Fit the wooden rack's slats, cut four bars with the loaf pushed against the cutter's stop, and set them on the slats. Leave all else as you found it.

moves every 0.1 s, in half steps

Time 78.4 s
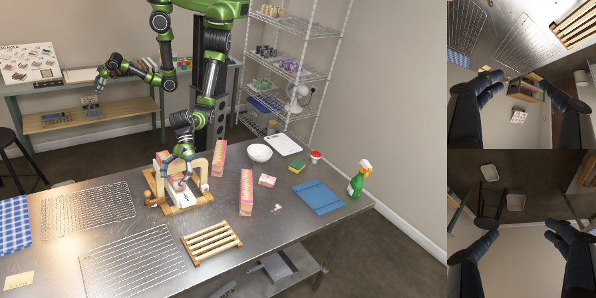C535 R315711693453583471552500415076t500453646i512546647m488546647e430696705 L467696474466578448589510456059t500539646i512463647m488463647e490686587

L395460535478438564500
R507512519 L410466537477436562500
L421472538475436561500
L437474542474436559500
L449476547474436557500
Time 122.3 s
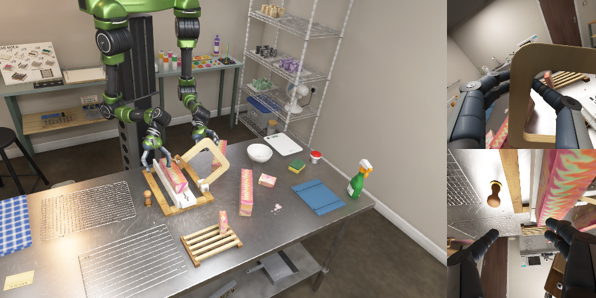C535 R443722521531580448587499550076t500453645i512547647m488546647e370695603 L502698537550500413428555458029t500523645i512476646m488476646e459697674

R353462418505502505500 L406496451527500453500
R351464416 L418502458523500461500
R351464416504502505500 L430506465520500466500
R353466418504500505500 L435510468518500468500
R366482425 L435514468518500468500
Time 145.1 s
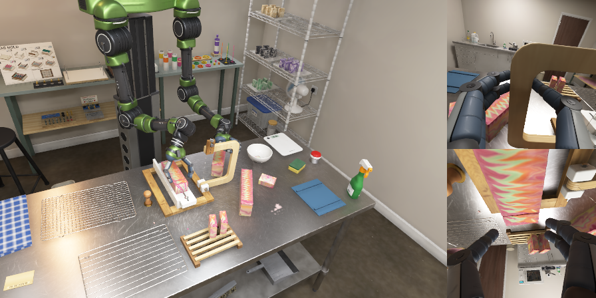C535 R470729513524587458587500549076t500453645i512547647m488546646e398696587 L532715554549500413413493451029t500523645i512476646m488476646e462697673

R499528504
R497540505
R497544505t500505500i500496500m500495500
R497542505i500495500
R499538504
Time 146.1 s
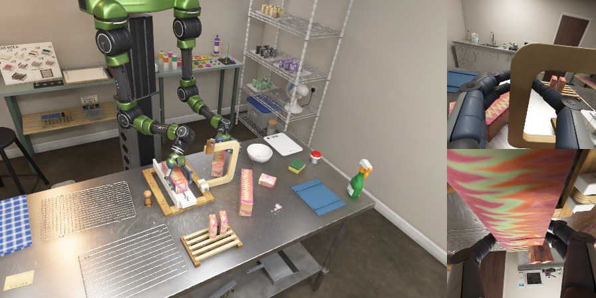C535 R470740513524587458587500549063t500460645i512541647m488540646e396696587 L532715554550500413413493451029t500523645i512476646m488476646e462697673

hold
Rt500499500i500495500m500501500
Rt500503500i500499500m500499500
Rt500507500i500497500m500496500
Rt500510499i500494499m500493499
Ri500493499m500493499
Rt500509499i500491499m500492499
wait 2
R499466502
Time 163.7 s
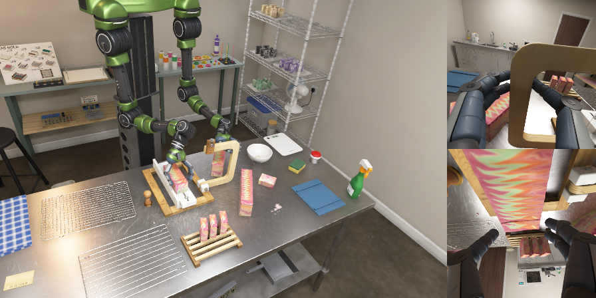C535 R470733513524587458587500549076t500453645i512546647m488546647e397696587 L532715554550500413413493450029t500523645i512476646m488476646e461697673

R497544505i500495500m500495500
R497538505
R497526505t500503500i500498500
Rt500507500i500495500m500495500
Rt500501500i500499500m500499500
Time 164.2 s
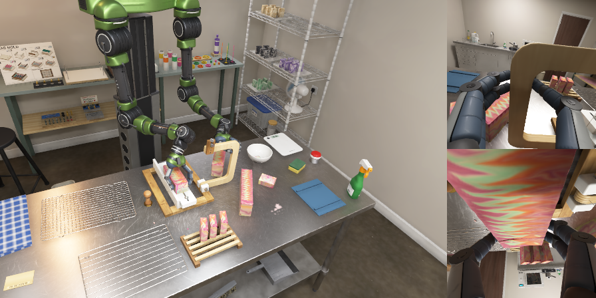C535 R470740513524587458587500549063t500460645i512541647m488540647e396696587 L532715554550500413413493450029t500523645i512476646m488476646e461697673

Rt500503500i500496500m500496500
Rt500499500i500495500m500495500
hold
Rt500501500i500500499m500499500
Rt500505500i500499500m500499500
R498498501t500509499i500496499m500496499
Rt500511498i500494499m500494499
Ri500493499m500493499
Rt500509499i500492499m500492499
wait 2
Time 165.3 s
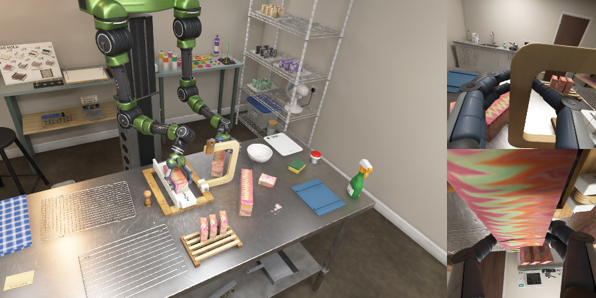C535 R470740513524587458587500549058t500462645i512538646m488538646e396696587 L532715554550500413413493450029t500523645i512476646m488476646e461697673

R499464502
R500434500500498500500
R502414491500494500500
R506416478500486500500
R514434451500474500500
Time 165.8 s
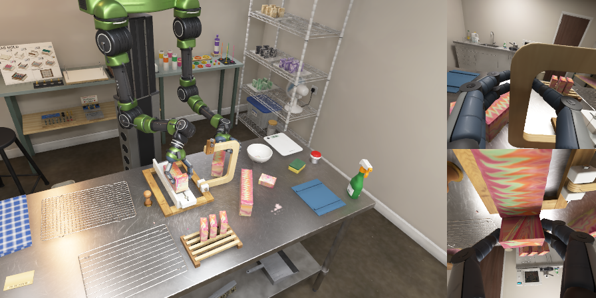C535 R471729512525588459585500552058t500462645i512538646m488538646e398696586 L532715554550500413413493450029t500523645i512476646m488476646e461697673

R521454424499460498500
R530478397499444498500
R537494376499432498500
R541504362498426499500
R541506354498422499500
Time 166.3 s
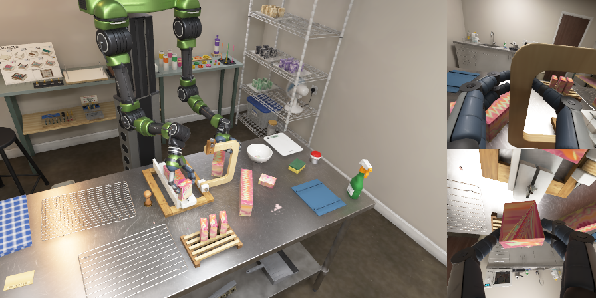C535 R478724491539588472560499580058t500462645i512538646m488538646e403694577 L532715554550500413413493450029t500523645i512476646m488476646e461697673

R543508352498422499500 L499498504498500501500
R543508352498422499500
R542510356498424499500
R540512365497428497500
R533520383497440497500
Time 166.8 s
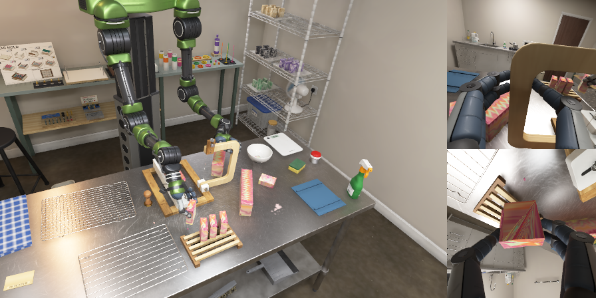C535 R487727462547588497509498600058t500462645i512538646m488538646e413684553 L532715554550500413413492451029t500523645i512476646m488476646e461697673

R525532408497452497500
R515546442498468499500
R508554469498482499500
R504542491
R500524500
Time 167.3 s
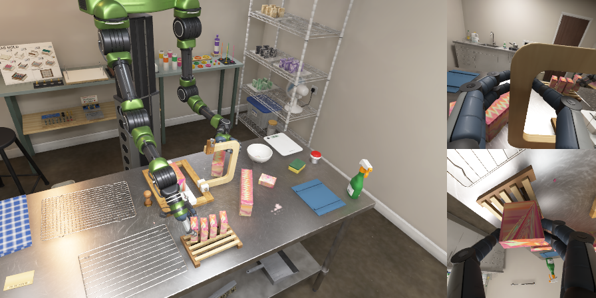C535 R491736449548587507486499599058t500462645i512538646m488538646e419671537 L532715554550500413413493451029t500523645i512476646m488476646e461697673

hold
hold
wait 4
R500496506
hold
hold
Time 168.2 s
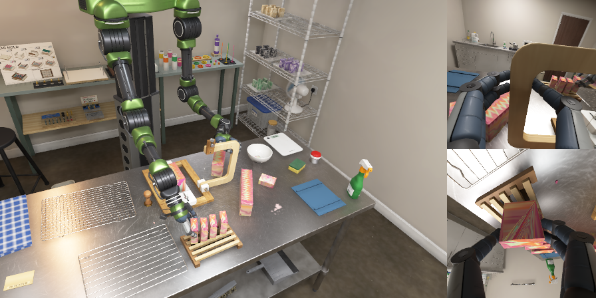C535 R491738449548587507486500599058t500462645i512538646m488538646e419671537 L532715554550500413413493451029t500523645i512476646m488476646e461697673

hold
R497506503
R494518502
R494522502
R497520503t500507499i500494499m500494499
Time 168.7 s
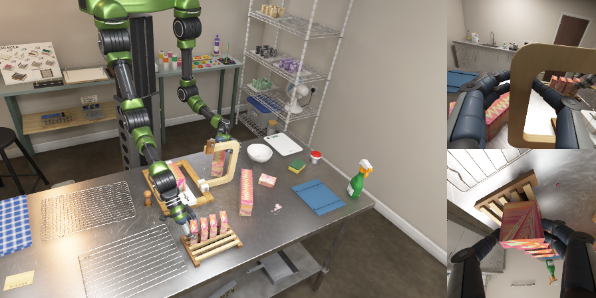C535 R491741449548587507485500599058t500462645i512538646m488538646e419671536 L532715554550500413413493451029t500523645i512476646m488476646e461697673

R497512503t500502500i500498500m500498500
R499506504t500499500i500501500m500501500
Rt500498500i500502500m500502500
R499498504t500497500i500504500m500504500
Rt500496500i500505500m500505500
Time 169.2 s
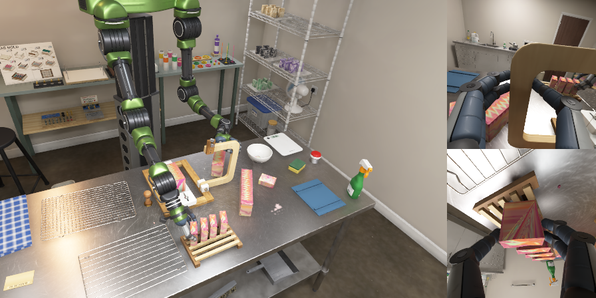C535 R491742449548587507486500599064t500459645i512541646m488541646e419670535 L532715554550500413413493451029t500523645i512476646m488476646e461697673

Rt500492500i500506500m500506500
Rt500494500
Ri500503500m500503500
hold
R499478502 L482482495506500490500
R499448502 L454456477515500473500
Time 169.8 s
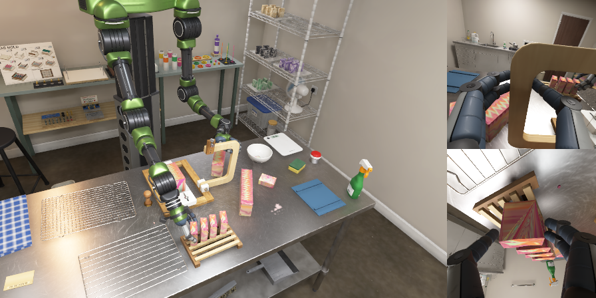C535 R491742449548587507486500599075t500453645i512546646m488546647e419670536 L532714554550500413413494450029t500523645i512476646m488476646e461697673

R494420502 L426434462525500456500
R487404499 L406426451531500446500
R467406486 L394432444534500441500
R437410467 L386442440534500441500
R417430454 L381454437534500441500
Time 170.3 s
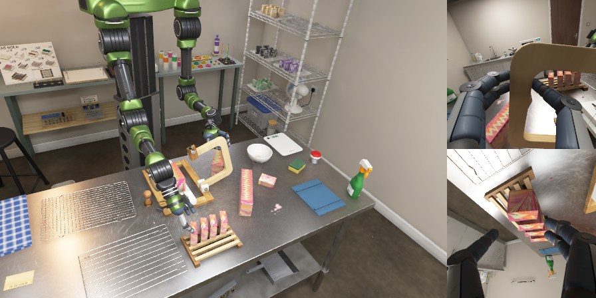C535 R486725447548587507486500599075t500453645i512546646m488546647e416673537 L514701544550500413418534453029t500523645i512476646m488476646e459697676

R408458450 L379466435534500441500
R425480460 L379480435534500441500
R452494478 L379494435534500441500
R479496491 L379508435532500442500
L381520437532500442500
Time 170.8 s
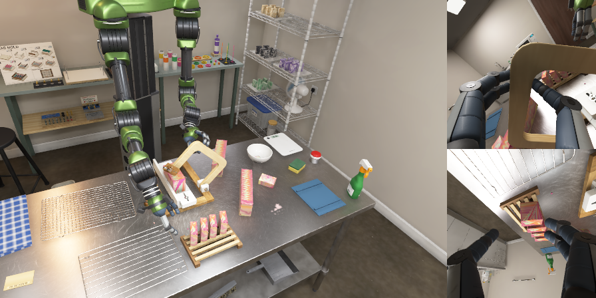C535 R473720440548587507486500599075t500453645i512546646m488546647e411672533 L490698530550500413441574466029t500523645i512476646m488476646e460697669

L384532440532500442500
L389544441534500441500
L391556442534500441500
L396568445534500441500
L411568454530500448500
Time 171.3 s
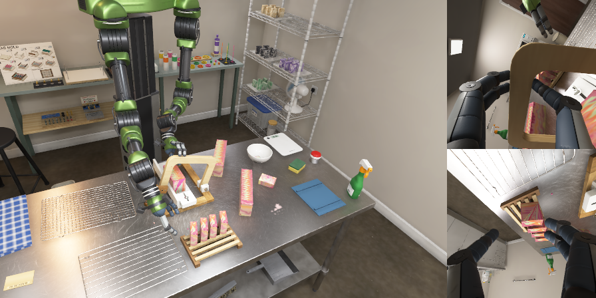C535 R473720439548587507486500599075t500453645i512546646m488546647e411672533 L467707517550500413477597487029t500523645i512476646m488476646e455694653

L433558466524500458500
L455542479517500471500
L470528488511502480500
L480516495507502488500
hold
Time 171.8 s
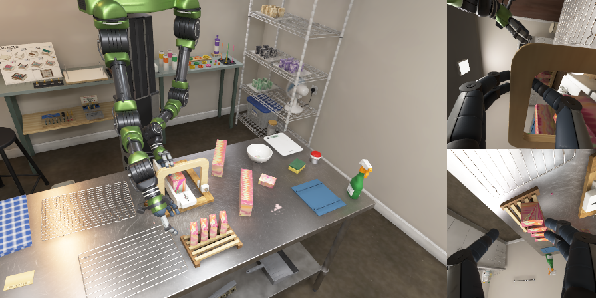C535 R473720439548587507486500599075t500453645i512546646m488546647e411672534 L457717511550500413498600499029t500523645i512477646m488476646e451691644

hold
L497498503
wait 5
R499496502
hold
hold
Lt500488497i500511497m500510498
R499498502 Lt500501500i500501500m500501500
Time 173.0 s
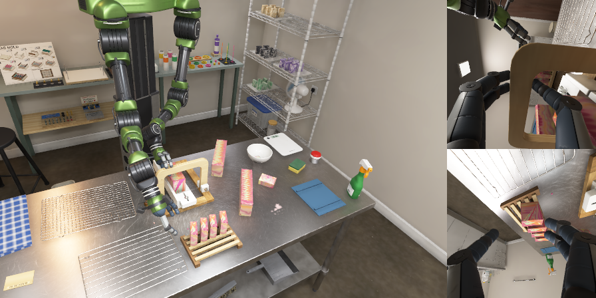C535 R473720439548587507486500599075t500453645i512546646m488546647e411672533 L457717511550500413500600500030t500523645i512476646m488476646e450691643

Lt500502500i500499500m500499500
Lt500502500i500497500m500497500
Lt500503500i500496500m500496500
hold
Li500498500m500499500
Lt500503500m500499500
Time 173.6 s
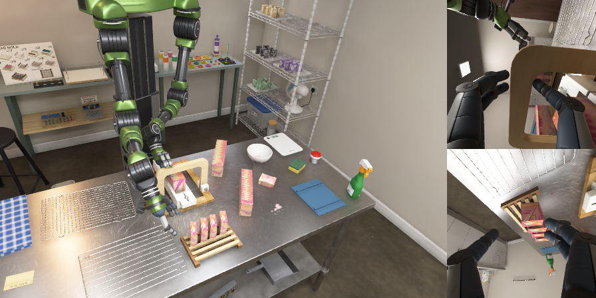C535 R473720439548587507486500599075t500453645i512546646m488546647e411672533 L456717511549500413500600500039t500528645i512472646m488472646e450691643

Li500499500m500499500
hold
L493498514t500508500i500492500m500492500
L484498531t500512500i500488500m500488500
L474494550
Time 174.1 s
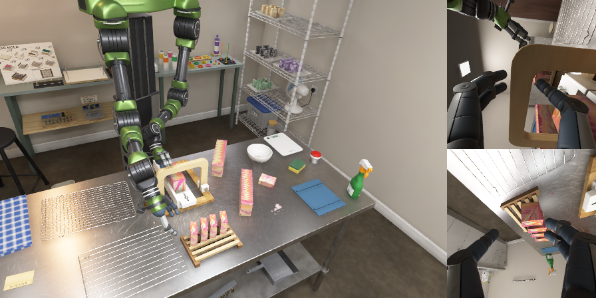C535 R473720439548587507486500599075t500453645i512546646m488546647e411672533 L455717513549500413500600500052t500535646i512466646m488466646e450691645

L469488560
L467478563
L467468563
L469454562
L469440560
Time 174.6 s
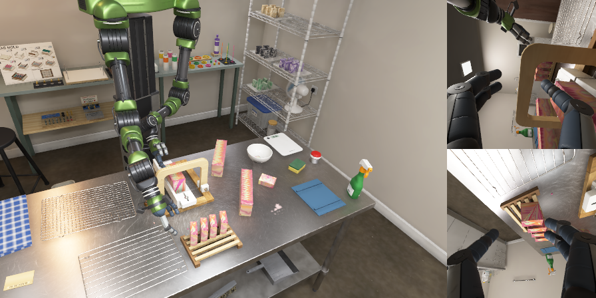C535 R473720439548587507486500599075t500453645i512546646m488546647e411672533 L449713525549500413500600500065t500542645i512460646m488460646e451694655

L469430560
L468426558
L474436550
L484460533
L492480517
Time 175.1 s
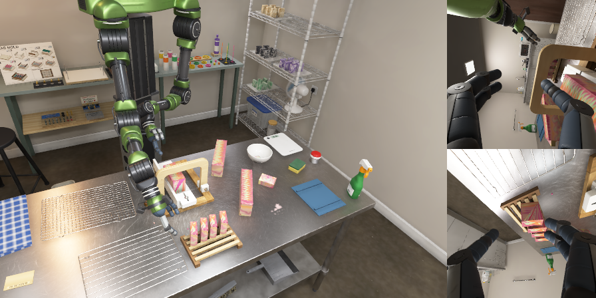C535 R473720439548587507486500599075t500453645i512546646m488546647e411672533 L443700535549500413500600500065t500542645i512460646m488460646e452696661

hold
hold
hold
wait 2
L502498506
hold
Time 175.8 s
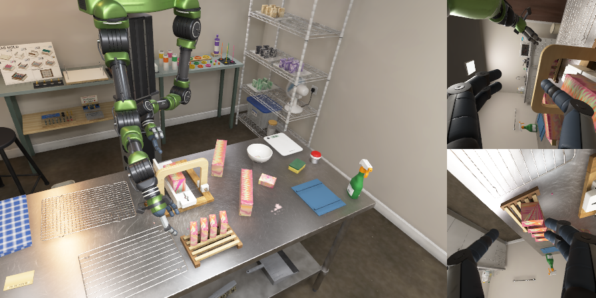C535 R473720439548587507486500599075t500453645i512546646m488546647e411672533 L443699535549500413500600500065t500542645i512460646m488460646e452696661

hold
L501500504
hold
hold
hold
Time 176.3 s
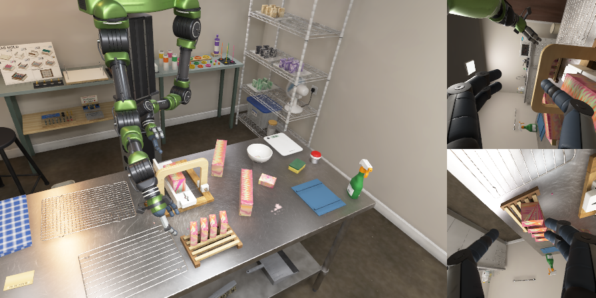C535 R473720439548587507486500599075t500453645i512546646m488546647e411672533 L443700535549500413500600500065t500542645i512460646m488460646e452696662

hold
hold
hold
hold
hold
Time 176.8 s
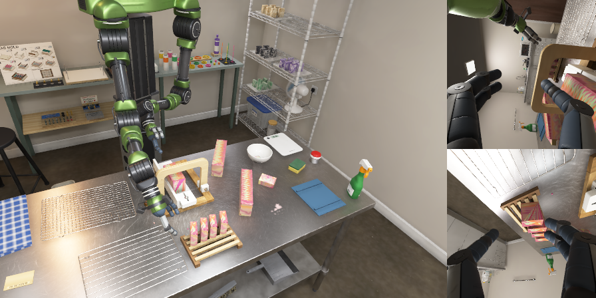C535 R473720439548587507486500599075t500453645i512546646m488546647e411672533 L443700535549500413500600500065t500542645i512460646m488460646e452696662

done
